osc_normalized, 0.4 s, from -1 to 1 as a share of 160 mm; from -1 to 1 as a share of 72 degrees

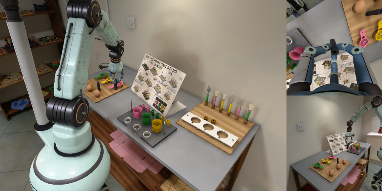R 408 280 1006, -1 18 -98, 83 55 9, 15, tips 0 -16 146, 14 8 146, -13 7 146. Base. Camera -199 -613 1596, 58 60 -55, 71 -70 -2

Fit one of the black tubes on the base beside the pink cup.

[-0.009, -0.567, 0.042, -0.005, -0.001, 0.073, 1.00, 0.000, 0.000, 0.000, 0.000, 0.000, 0.000, 0.000, 0.000, 0.000, 0.000, 0.000, 0.000]
